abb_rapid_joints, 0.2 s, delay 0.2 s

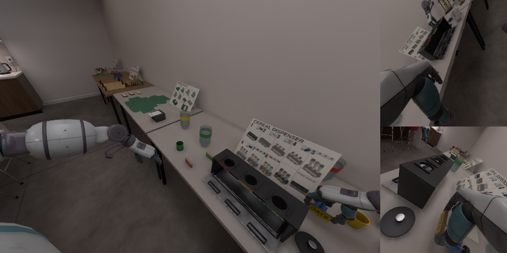R joints 118 72 -121 102 -62 36 129, 638 -374 94, -1 0 -100, 49 87 0, 43, tips 21 14 153, 22 99 155, 8 56 78. L joints 60 87 -59 112 108 -40 -67, 558 438 109, 21 7 -97, -31 95 0, 59, tips 21 -3 153, 21 -112 154, 9 -54 93. Torso joints 484. Base. Camera 195 35 686, 76 33 -56, 39 -92 0
T_ROB_R: MoveAbsJ [117.8,71.6,-120.6,101.6,-62.3,36.1,128.7], vmax, fine, tool0;
T_ROB_R: g_MoveTo 42.9;
T_ROB_R: Set_thumb [21.2,14.2,153.1];
T_ROB_R: Set_index [21.9,99.0,154.7];
T_ROB_R: Set_middle [8.4,55.9,78.2];
T_ROB_L: MoveAbsJ [60.5,87.4,-59.2,112.2,108.1,-40.0,-67.4], vmax, fine, tool0;
T_ROB_L: g_MoveTo 59.4;
T_ROB_L: Set_thumb [21.1,-3.4,153.3];
T_ROB_L: Set_index [21.0,-112.1,154.4];
T_ROB_L: Set_middle [8.7,-54.3,92.7];
Set_torso [483.5];
Set_base [0.0,0.0,0.0];

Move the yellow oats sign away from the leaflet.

T_ROB_R: MoveAbsJ [116.0,79.9,-119.2,101.3,-60.0,39.7,121.5], vmax, fine, tool0;
T_ROB_R: g_MoveTo 27.4;
T_ROB_R: Set_thumb [21.9,28.7,152.0];
T_ROB_R: Set_index [22.9,85.0,153.3];
T_ROB_R: Set_middle [8.4,55.9,78.1];
T_ROB_L: MoveAbsJ [60.4,87.2,-59.3,112.1,107.9,-40.0,-67.3], vmax, fine, tool0;
T_ROB_L: g_MoveTo 59.2;
T_ROB_L: Set_thumb [21.1,-3.7,153.4];
T_ROB_L: Set_index [21.0,-112.3,154.4];
T_ROB_L: Set_middle [8.8,-54.6,92.4];
Set_torso [484.4];
Set_base [0.0,0.1,0.0];
